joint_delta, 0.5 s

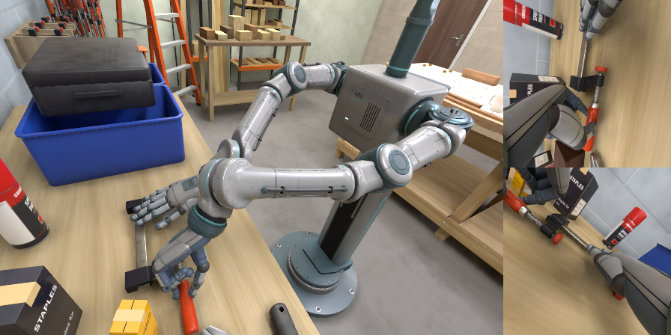R joints 102 -11 42 43 -84 -46 88, 756 62 -24, 23 0 -97, 97 -4 23, 27, tips 55 104 75, 27 141 91, 5 150 97, -18 142 92, -40 121 80. L joints 82 13 125 30 16 79 133, 783 259 23, 5 54 -84, -88 42 22, 0, tips 17 -38 120, 17 -68 123, 7 -32 74, -8 -28 67, -16 -31 57. Torso joints 787. Camera 802 469 470, -40 -68 -61, -89 44 9

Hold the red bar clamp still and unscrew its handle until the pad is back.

R491501510488516494478496t500500500i500500500m500492508r500500500l500500500 L383633506784434442675501t499502500i498498500m500500502r500500502l500500502
